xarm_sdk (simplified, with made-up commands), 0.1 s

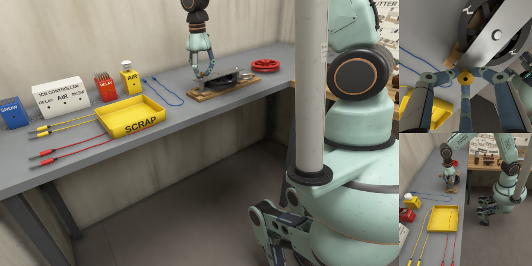R 438 199 894, -1 0 -100, -97 -26 1, 26, tips 0 -21 146, 18 10 146, -18 11 146. Base. Camera -373 559 1180, 78 -32 -53, -42 -90 -8
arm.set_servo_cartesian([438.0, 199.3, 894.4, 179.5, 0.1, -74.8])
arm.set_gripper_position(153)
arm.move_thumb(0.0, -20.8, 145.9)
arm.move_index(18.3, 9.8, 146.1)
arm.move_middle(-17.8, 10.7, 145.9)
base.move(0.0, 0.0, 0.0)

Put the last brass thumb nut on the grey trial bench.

arm.set_servo_cartesian([438.0, 199.3, 894.7, 179.5, 0.1, -75.1])
arm.set_gripper_position(65)
arm.move_thumb(0.0, -11.7, 142.9)
arm.move_index(7.2, 3.8, 141.0)
arm.move_middle(-6.8, 4.7, 140.9)
base.move(0.0, -0.1, 0.0)
